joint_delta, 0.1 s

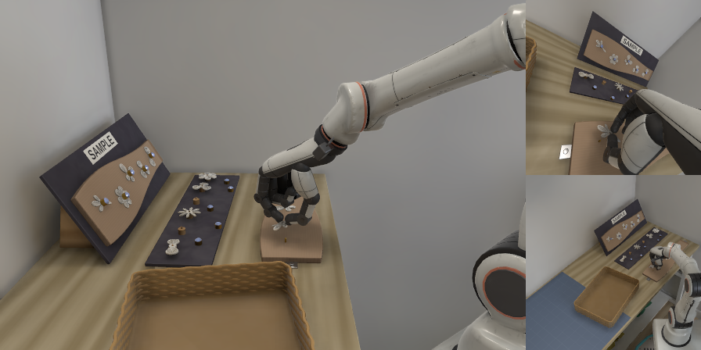R joints 84 -18 135 13 31 -39, 161 -434 50, 1 -3 -100, 36 -93 3, 0, tips 25 52 155, 26 78 157, 9 62 104, -14 57 93, -30 56 83. Torso joints 321. Base. Camera 699 259 482, -54 -77 -35, -82 58 -1

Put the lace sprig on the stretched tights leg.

R510496510534510448500t500500500i501499499m500500500r500500500l500500500
